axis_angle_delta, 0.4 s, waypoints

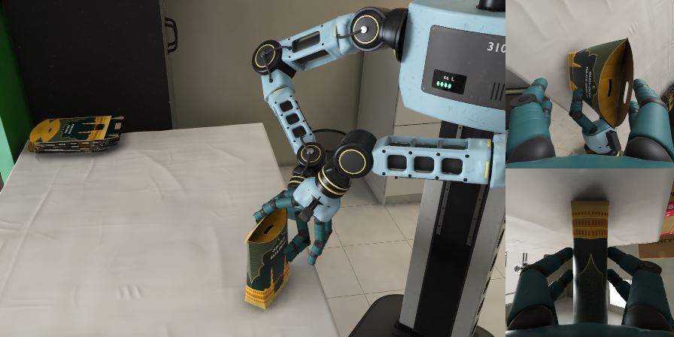R 453 -240 85, 84 13 -53, -15 99 0, 42, tips 19 -28 130, 19 30 131, -19 30 131, -19 -30 131. L 482 -189 169, 17 -48 -86, 11 -86 50, 112, tips 19 66 131, 19 -66 131, -19 -66 131, -19 66 131. Camera 1144 234 771, -68 -53 -51, -60 80 -2

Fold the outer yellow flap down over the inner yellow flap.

right gripper: 2.7; thumb: 0.0 0.6 -0.1; index: 0.0 -1.0 -0.2; middle: 0.0 -1.0 -0.2; ring: 0.0 1.0 -0.2
left position: -0.1 1.8 -2.6; rotation: 0.42 0.74 -0.52 0.2
